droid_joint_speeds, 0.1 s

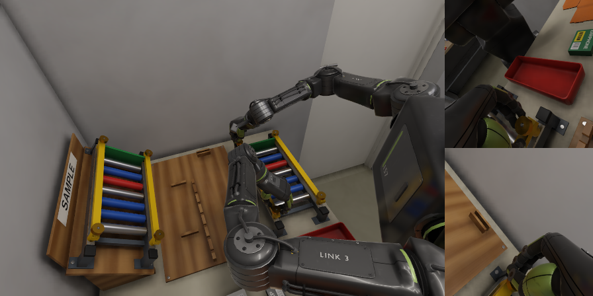R joints 66 52 -77 104 36 -86 89, 536 -294 96, 1 0 -100, 81 -58 1, 0, tips 29 53 117, 24 59 126, 6 62 126, -10 43 56, -22 42 51. L joints 82 8 -98 83 119 -88 -104, 345 -25 92, 0 0 -100, 100 7 0, 22, tips 6 -31 121, 23 -72 125, 6 -63 124, -10 -43 56, -22 -42 51. Torso joints 462. Base. Camera 329 420 782, 26 -67 -70, -95 -31 -6

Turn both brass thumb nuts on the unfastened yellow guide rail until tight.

[0.03, -0.01, 0.03, -0.01, 0.04, -0.03, -0.03, 1.00, 0.000, -0.019, 0.002, 0.000, 0.000, 0.000, 0.002, 0.011, 0.003, 0.000, 0.000, 0.000, 0.000, 0.000, 0.000, 0.00, -0.01, 0.00, -0.02, 0.00, -0.01, -0.01, 0.78, 0.000, 0.000, 0.000, 0.000, 0.000, 0.000, 0.000, 0.000, 0.000, 0.000, 0.000, 0.000, 0.000, 0.000, 0.000, 0.000, 0.000, 0.000, 0.00]
